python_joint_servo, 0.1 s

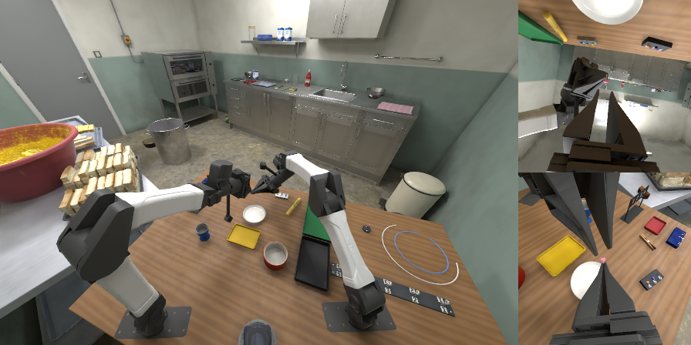R joints 19 57 44 77 35 77, 471 12 970, -24 78 -58, 87 43 22, 2. L joints 32 3 119 -7 85 -1, 454 34 999, 72 -56 -42, 61 79 -2, 19. Camera -74 -2 1508, 79 -2 -62, -2 -100 0
right.servo_j([0.326, 0.998, 0.773, 1.336, 0.617, 1.342])
right.gripper.move(0.002)
left.servo_j([0.563, 0.048, 2.077, -0.122, 1.478, -0.019])
left.gripper.move(0.019)

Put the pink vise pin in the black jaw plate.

right.servo_j([0.325, 0.998, 0.781, 1.336, 0.613, 1.351])
right.gripper.move(0.000)
